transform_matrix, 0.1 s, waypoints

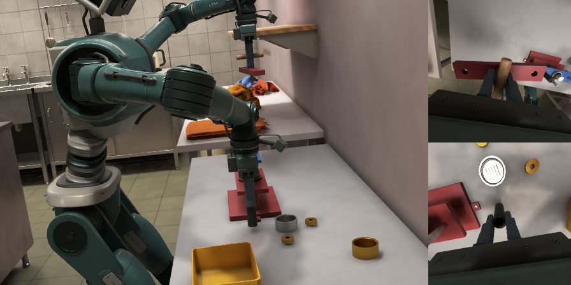R 370 -184 82, -1 0 -100, -1 -100 0, 22. L 433 295 369, -1 0 -100, -1 -100 0, 22. Base. Camera 320 -1335 496, -2 97 -22, 99 -1 -11
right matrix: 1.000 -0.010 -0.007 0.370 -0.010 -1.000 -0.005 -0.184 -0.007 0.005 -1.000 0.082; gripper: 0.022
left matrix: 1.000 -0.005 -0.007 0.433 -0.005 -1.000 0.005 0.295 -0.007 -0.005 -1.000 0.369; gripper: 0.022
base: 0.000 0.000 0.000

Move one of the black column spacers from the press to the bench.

right matrix: 1.000 -0.006 -0.003 0.371 -0.006 -1.000 -0.001 -0.184 -0.003 0.001 -1.000 0.072; gripper: 0.001
left matrix: 1.000 -0.005 -0.006 0.433 -0.005 -1.000 0.005 0.296 -0.006 -0.005 -1.000 0.370; gripper: 0.000
